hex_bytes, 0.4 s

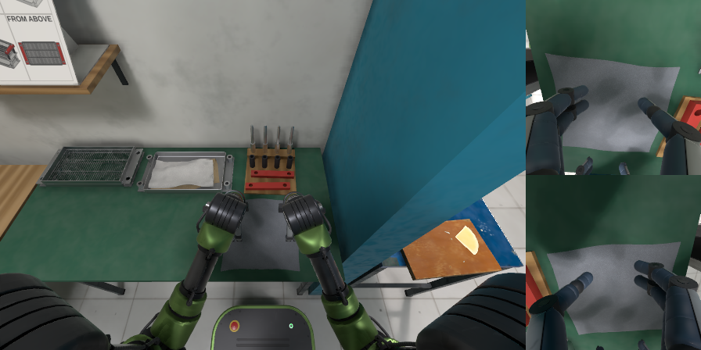R 90 710 299, 0 100 -1, -1 -1 -100, 58, tips 0 -38 146, 12 37 147, -12 37 147. L -82 702 300, 0 100 -1, 0 1 100, 69, tips 0 44 145, 12 -42 146, -12 -42 147. Base. Head 0 55. Camera 1573, 0 82 57, 100 0 0

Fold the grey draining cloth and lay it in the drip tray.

7C280C9908008008008A18008008008008008008008008008397F98F1800800800734800800800800800800800800800800800800800800
